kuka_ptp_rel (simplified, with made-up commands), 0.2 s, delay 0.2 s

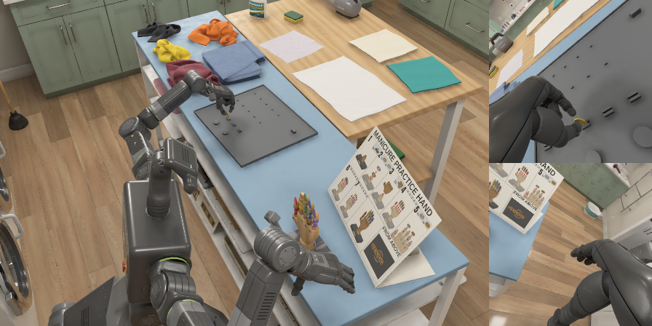R joints 157 69 -87 94 -82 108 -154, 411 -399 323, 0 0 -100, 100 0 0, 96, tips 15 -12 123, 21 106 124, 4 106 125, -13 107 122, -28 104 102. L joints 140 105 -103 89 79 -71 0, 405 667 52, 8 3 -100, -95 -29 -9, 3, tips 15 -34 124, 16 -60 125, 6 -43 74, -10 -40 66, -22 -39 59. Torso joints 145. Base. Camera 145 -986 1296, 14 72 -68, 97 -24 -5

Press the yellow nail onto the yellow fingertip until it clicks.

L: PTP_REL {A1 -0.03, A2 -0.07, A3 -0.06, A4 -0.23, A5 0.08, A6 0.12, A7 -0.15}
L: GRIP(0.0)
L: SET_thumb({thumb_x 0.0, thumb_y -2.7, thumb_z 0.0})
L: SET_index({index_x 0.1, index_y 3.2, index_z 0.1})
